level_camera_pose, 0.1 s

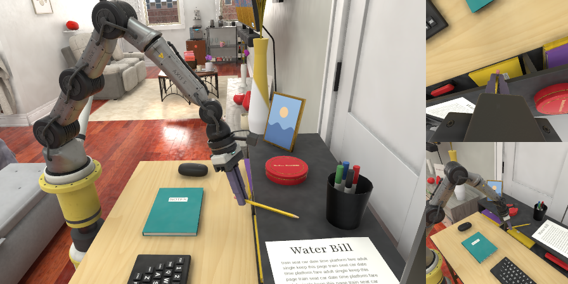R 53 446 589, 29 94 -19, 53 0 85, 6. Camera 562, -2 43 90, 100 5 0
R513611397529594481553500585006

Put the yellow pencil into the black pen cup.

R514606397529594482554500584000
